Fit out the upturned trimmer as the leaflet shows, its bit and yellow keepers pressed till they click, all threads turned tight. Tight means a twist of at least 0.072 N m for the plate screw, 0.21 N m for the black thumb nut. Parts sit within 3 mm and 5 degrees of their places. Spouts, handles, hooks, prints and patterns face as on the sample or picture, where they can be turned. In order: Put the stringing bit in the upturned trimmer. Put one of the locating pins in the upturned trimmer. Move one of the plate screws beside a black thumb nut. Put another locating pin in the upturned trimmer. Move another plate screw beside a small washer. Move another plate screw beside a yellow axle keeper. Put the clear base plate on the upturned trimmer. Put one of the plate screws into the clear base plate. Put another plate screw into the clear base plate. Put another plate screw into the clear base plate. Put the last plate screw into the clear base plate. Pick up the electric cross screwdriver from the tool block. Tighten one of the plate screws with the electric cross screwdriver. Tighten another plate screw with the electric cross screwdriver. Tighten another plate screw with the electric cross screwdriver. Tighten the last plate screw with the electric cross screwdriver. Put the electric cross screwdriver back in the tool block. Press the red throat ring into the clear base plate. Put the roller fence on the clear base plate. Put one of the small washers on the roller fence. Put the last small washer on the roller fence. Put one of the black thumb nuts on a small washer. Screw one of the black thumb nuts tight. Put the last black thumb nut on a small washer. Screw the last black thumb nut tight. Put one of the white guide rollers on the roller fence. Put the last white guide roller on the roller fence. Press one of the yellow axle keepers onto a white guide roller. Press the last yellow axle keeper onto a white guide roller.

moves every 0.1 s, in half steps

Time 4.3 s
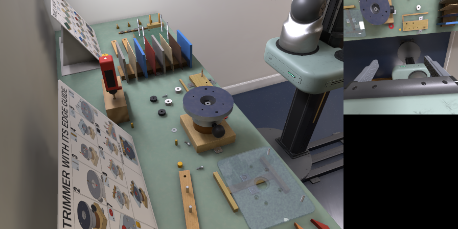C541 R552561449500600500466500594110e622501506

R490488513500500500460
R477478530500500500460
R457492553500500500460
R444514570500500500460
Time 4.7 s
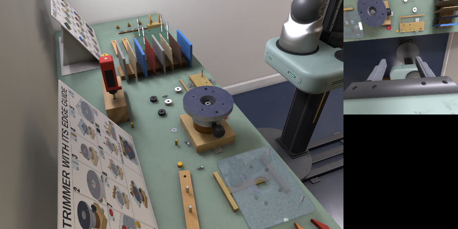C541 R547559455500600500466500594070e621501506

R443540572500500500460
R449562564500500500480
R457580553
R466588545
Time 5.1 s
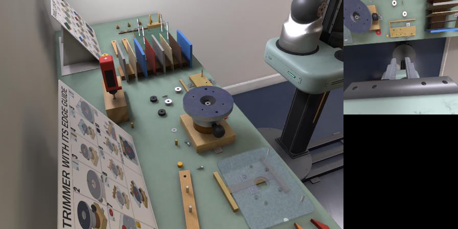C541 R535572470500600500466501594020e618501504

R472594537
R474598531
R479600524
R483600522
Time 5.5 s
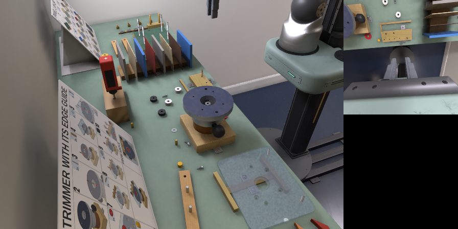C541 R529594477500600500466500594020e610501500

R485600519
R487604518
R489602514
R489602514
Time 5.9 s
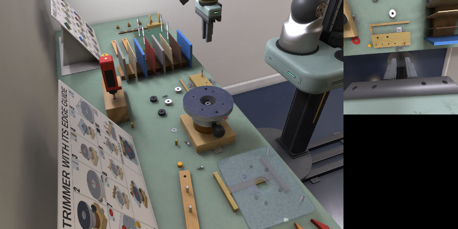C541 R526617481500600500466500594020e597504493

R489602514
R490598513
R493580510
R495558506
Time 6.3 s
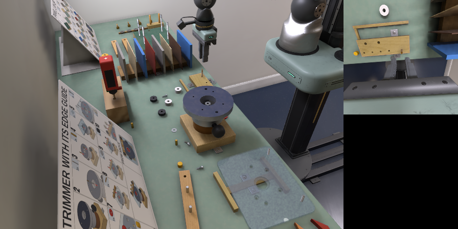C541 R524638483500600500466500594020e582510488

R498536503
R499520502
R500508500
hold
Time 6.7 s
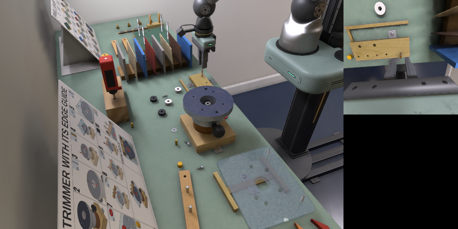C541 R524644484500600500466500594020e578513487

hold
R500514500
R500530500
R500536500
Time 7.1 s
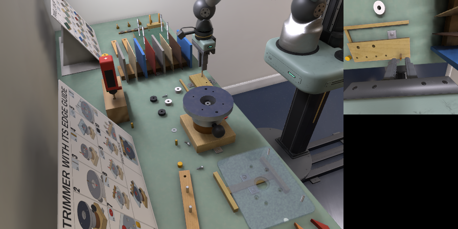C541 R524647484500600500466500594020e575514486

R500532500
R500522500
R500512500
hold
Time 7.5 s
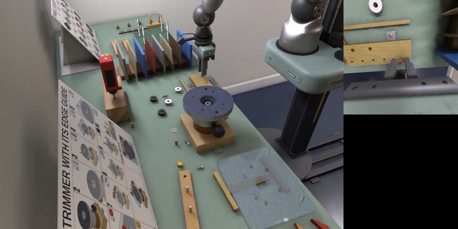C541 R524652484500600500466500594020e571517485

hold
hold
R500500500500500500480
hold
hold
